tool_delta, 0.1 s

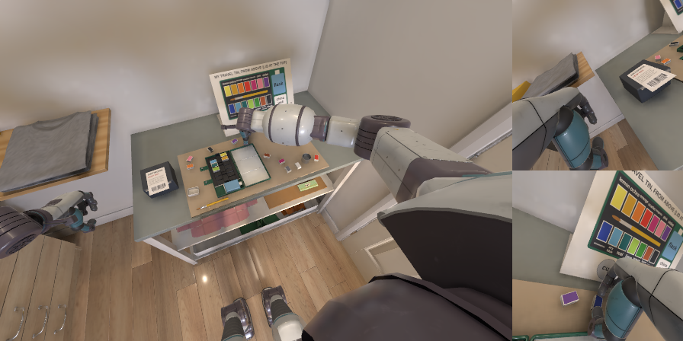R -50 717 679, 0 100 0, 4 0 100, 12, tips 24 34 134, 26 79 135, 8 54 93. L -557 621 223, 0 100 -1, 38 -1 -92, 17, tips 24 -32 133, 26 -84 135, 8 -54 93. Camera 733, 0 83 55, 100 0 0

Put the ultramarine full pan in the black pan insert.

R500500500500500500488t501504497i501497498m501499496 L500500500500500500501t500500500i500500500m500500500
